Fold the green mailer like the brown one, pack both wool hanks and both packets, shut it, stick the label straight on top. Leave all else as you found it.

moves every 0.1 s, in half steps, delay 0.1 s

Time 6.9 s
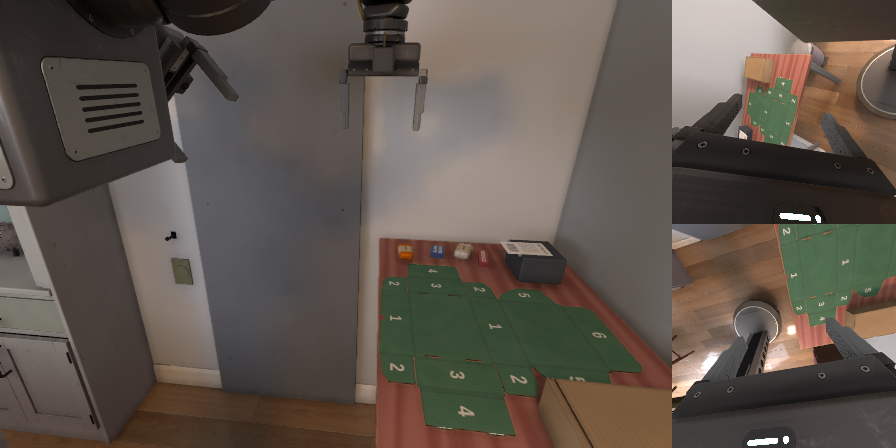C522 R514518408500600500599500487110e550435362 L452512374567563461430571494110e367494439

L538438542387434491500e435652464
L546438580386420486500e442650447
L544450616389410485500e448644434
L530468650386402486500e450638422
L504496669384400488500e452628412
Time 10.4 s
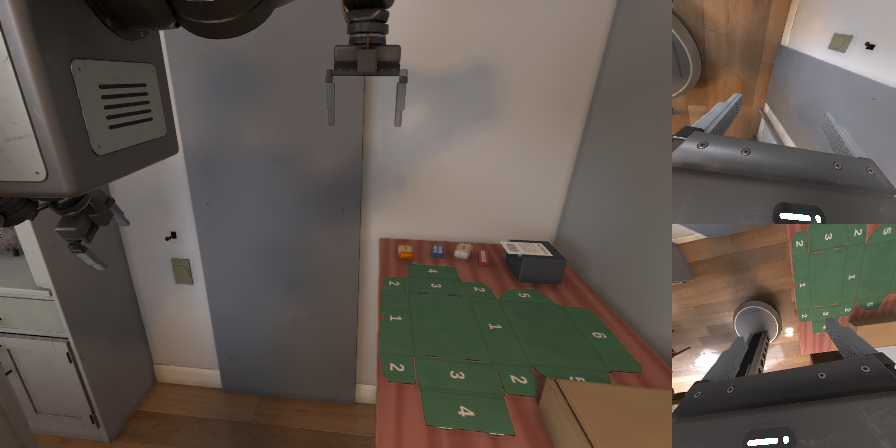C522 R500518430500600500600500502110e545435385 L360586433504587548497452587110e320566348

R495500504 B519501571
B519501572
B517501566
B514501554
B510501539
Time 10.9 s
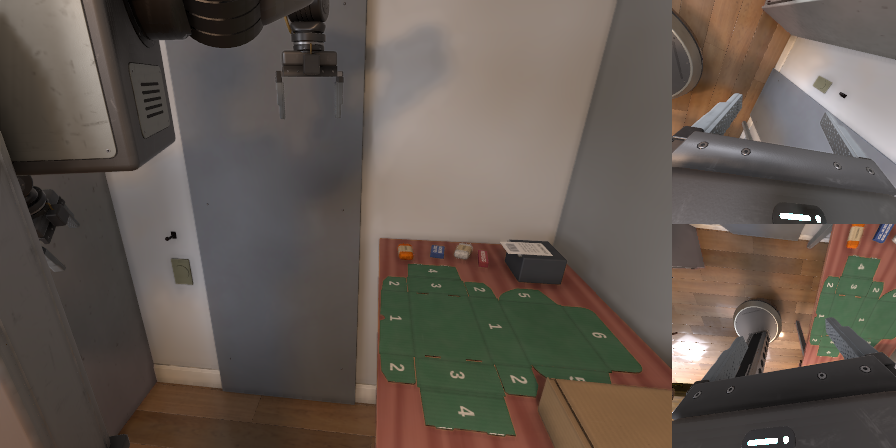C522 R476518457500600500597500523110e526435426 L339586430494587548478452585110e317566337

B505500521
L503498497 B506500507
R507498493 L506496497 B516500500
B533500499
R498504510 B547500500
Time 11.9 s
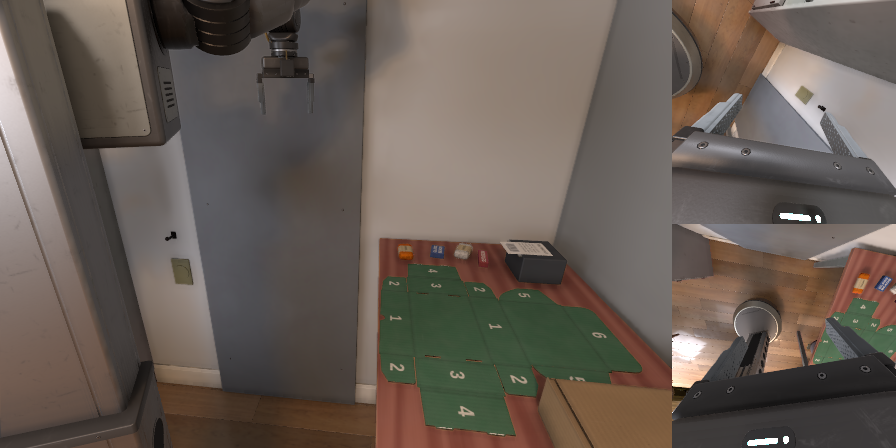C522 R463519491500600499596500527110e515435461 L327587459492588547475452584110e309566364

B503500497
B501500492
B503500485
B506500479
B509500473
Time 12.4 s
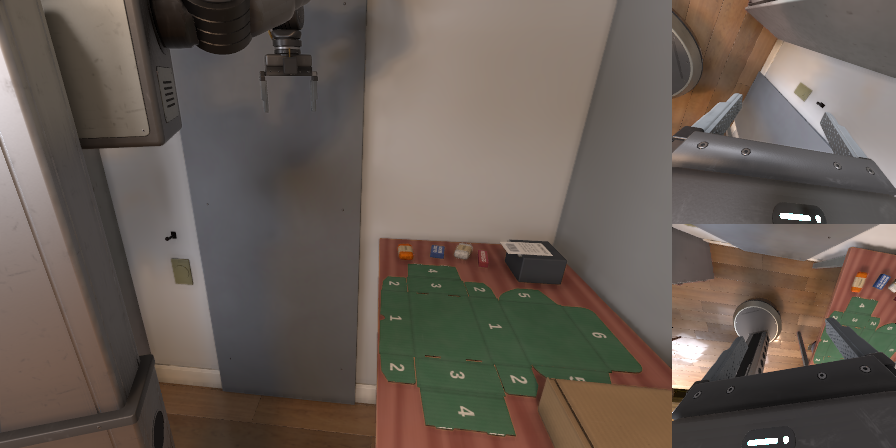C522 R468518488500600500597500522110e518435458 L330586463494587548479452585110e308566369

R501502501 L501500504 B511500467
R503500497 B512500462
B513500457
L501500498 B515500451
B517499445
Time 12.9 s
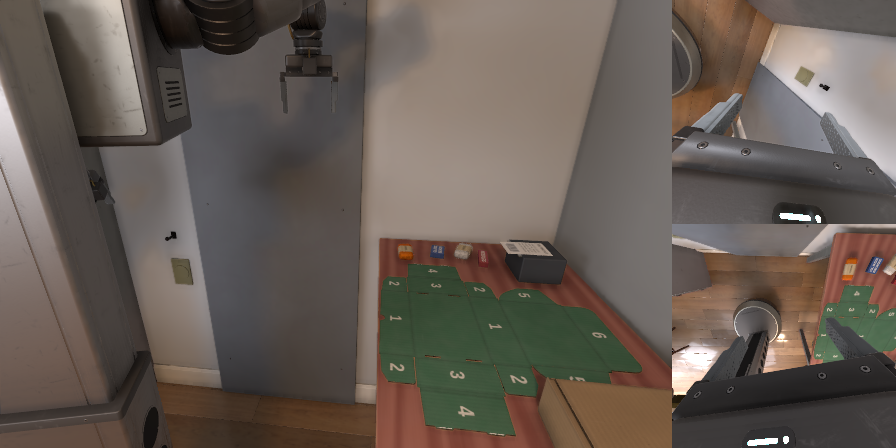C522 R483518482500600500600500508110e528435446 L344586478501587549492451587110e308566387

B518499440
R502500501 B519499437
B521499433
B523499428
B524498424
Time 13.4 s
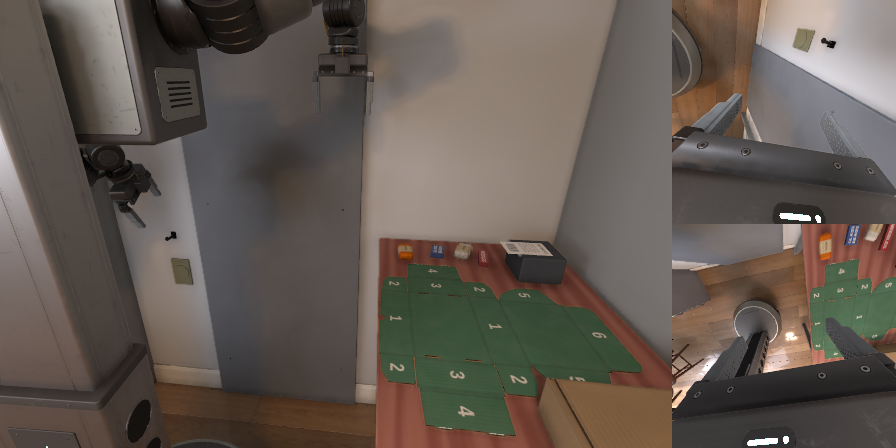C522 R503518470500600500599500487110e540435423 L366586495511587547510452587110e312566416

L502500501 B524498422
B526498418
R502500499 B526498417
B527498414
R500500498 L500500500500502500500 B527498411
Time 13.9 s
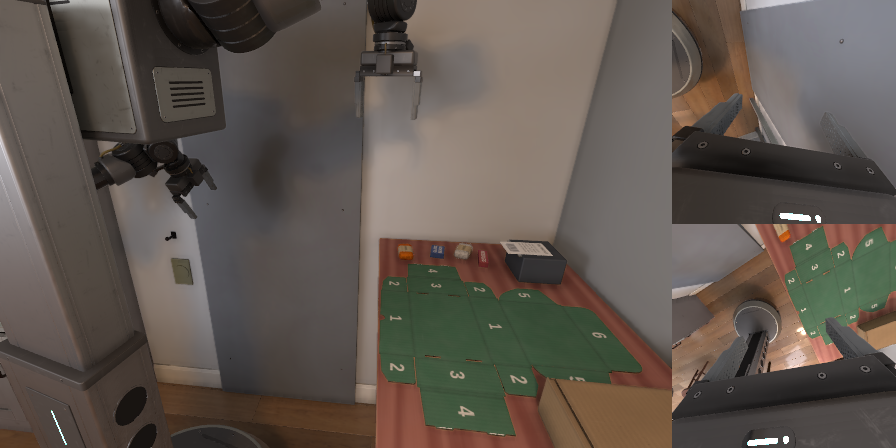C522 R526518447500600500591500459110e548435391 L402586510524587542534452580110e327566450

B528498410
B529497408
B529497408
B529497408
B529497410
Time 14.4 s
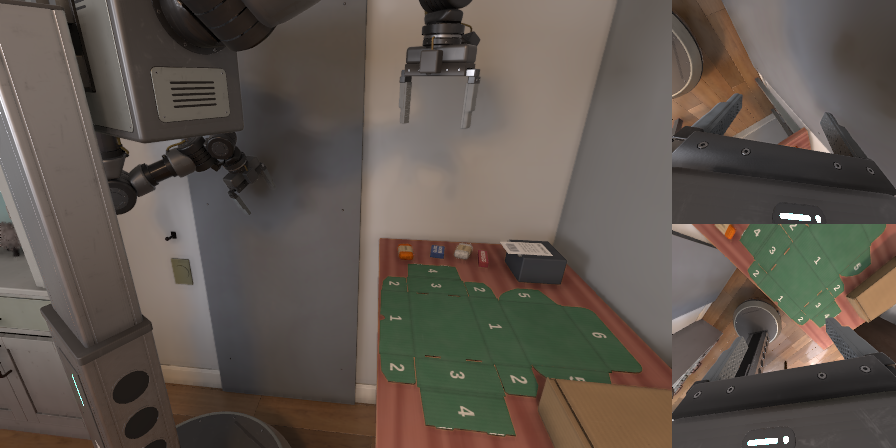C522 R543518410500600500571500429110e545435354 L449586513538587530561452563110e355567480

L500498498 B528497410
B528497411
B528497411
R499500498 B528497414
B526497417
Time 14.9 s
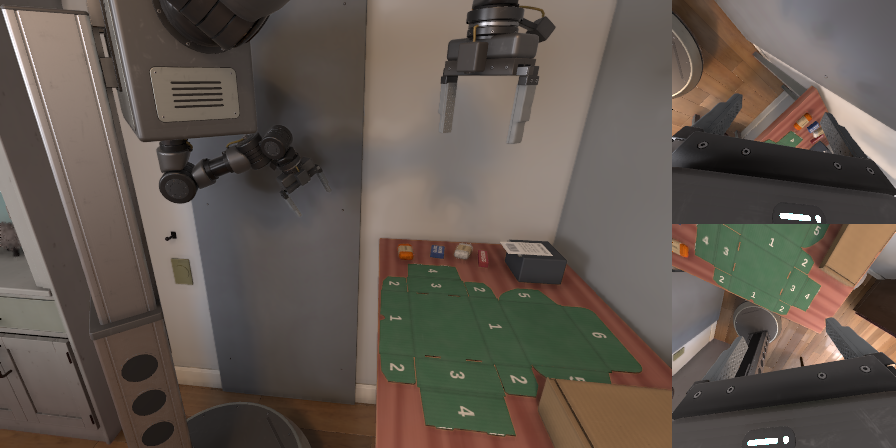C522 R547518378500600500548500412110e531435321 L486586504545587518576452543110e390567500

B525498419
B525498422
B524498425
B523498427
B521498431
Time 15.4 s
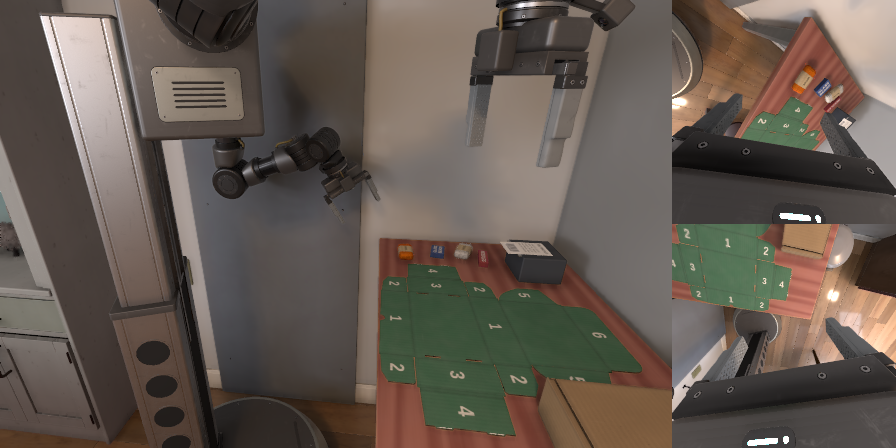C522 R542518348500600500522500402110e510435297 L518586485548587505585452520110e425567508

R500500500 L499500501 B520498436
B519498439
B518498444
B516498450
B514498455
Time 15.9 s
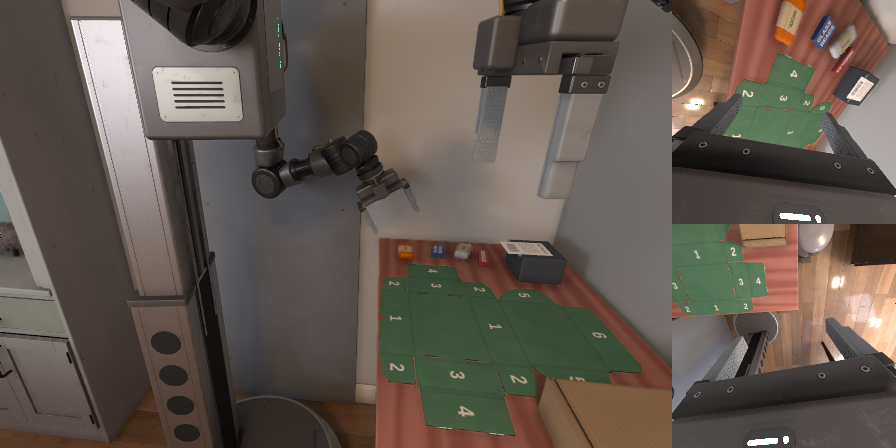C522 R532518326500600500500500400110e491435283 L538586465548587495588452501110e452567507

R501500503 B512498460
B510499465
L497500501500498500500 B509499471
R499498502 L499500502 B507499475
B506499480
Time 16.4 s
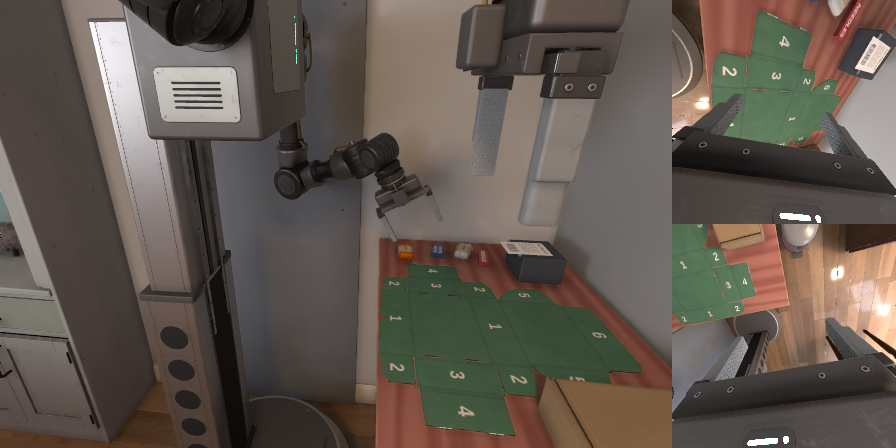C522 R525518315500600500488500401110e479435278 L548586452547587490587452491110e467566505

B503499487
L499498502 B502499492
R499500502
hold
L499500502
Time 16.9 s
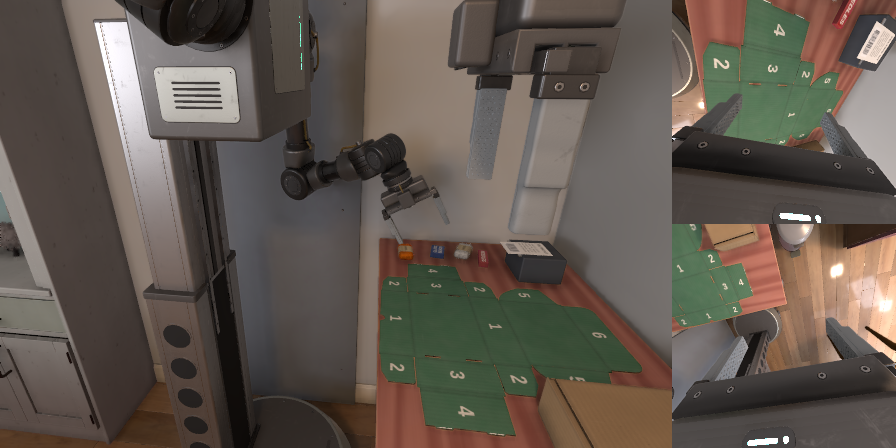C522 R524518313500600500486500401110e477435277 L549586451547587489587452490110e470567504

hold
hold
B500500500
E511502
E535507
